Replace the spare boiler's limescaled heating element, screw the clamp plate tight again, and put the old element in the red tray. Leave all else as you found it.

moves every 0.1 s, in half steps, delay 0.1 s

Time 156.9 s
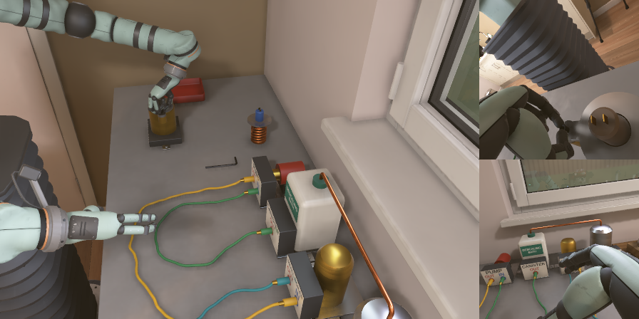C539 R453629362521561576597498475080t513490603i518589604m503590605e362625295 L444661494499600500556500583000t513470590i516453592m505463554e390599512

L496500505501382498500
L495500504498380499500
L494500505498380499500
L492500504501384498500
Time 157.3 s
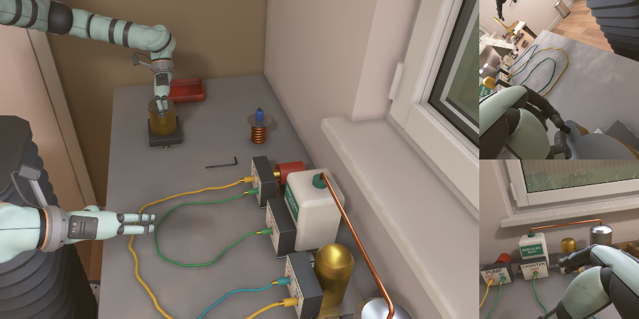C539 R453629362521561576597498475080t513490603i518589604m503590605e362625295 L445661495499600501470499595000t510469590i516454592m505462553e370602523

L490500500501388498500t508486492
L488500496500390497500e443526500
L488498493500388497500t507489493e452564475
L489498492500384497500e470582453
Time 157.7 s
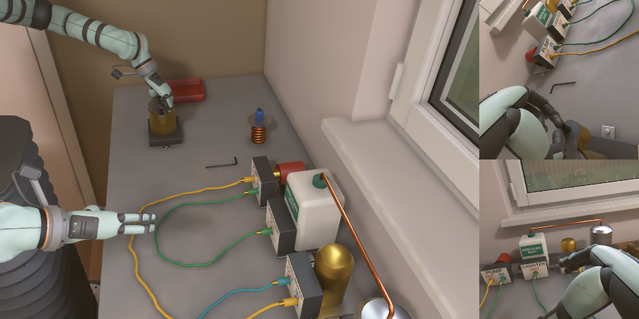C539 R453629363521562576597498475080t513490603i518589604m503590605e362625295 L445661496498600501408498540000t510466589i516454591m505462553e356602527

L489498492500382497500t506492496i503514491e491592434
L490498490501382498500e514596413
L491498488502380497500i503514492
L494498488502380497500t506492495
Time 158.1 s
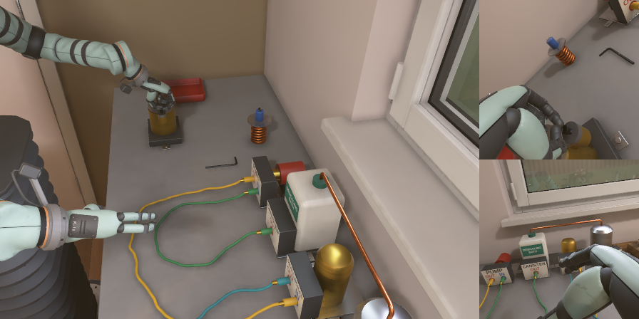C539 R452629363521562576597498475080t513490603i518589604m503590605e362625295 L444661496499600499411499454000t510462587i516455590m505462553e354620515

L495500486503384500500t506491495i503514492
L496500485502422501500t505494496i502509494m500500501
L497500483502470501500t503503500i500500499m500501504
Lt504511503i499492501m500501508
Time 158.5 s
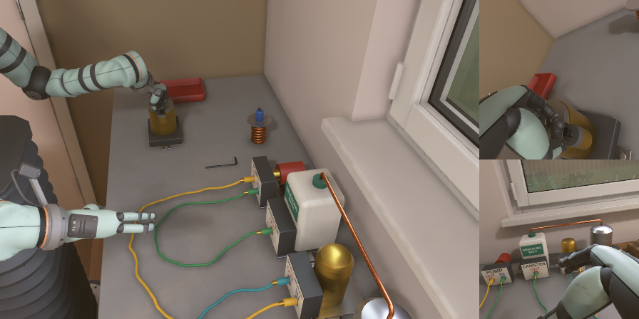C539 R452629363521562576597498475080t513490603i518589604m503590605e362625295 L443661496500600499469500405000t511461588i516457590m505462553e364635488

Lt504514504i498491502m500501505
Lt505516505
L503500490t507515504m500500502
Lt503506500i500499500
